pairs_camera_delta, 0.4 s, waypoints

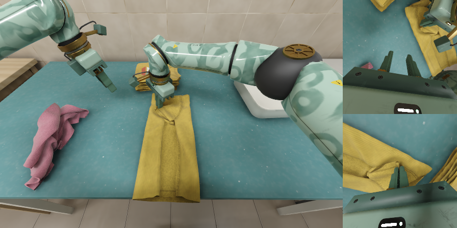R -48 -39 537, -8 62 78, -60 -65 47, 3. L -206 -94 441, 26 58 77, 69 45 -57, 36. Base. Head 0 49. Camera 416, 0 -66 -75

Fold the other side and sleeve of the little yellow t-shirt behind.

R: position x=+2 y=+6 z=+1 rotation rx=+0.5 ry=-0.4 rz=+0.3 grip=+3 | L: position x=+0 y=+0 z=+0 | base forward=+0 left=+0 turn_left=+0.0 | head pan=-0.1 tilt=+0.0
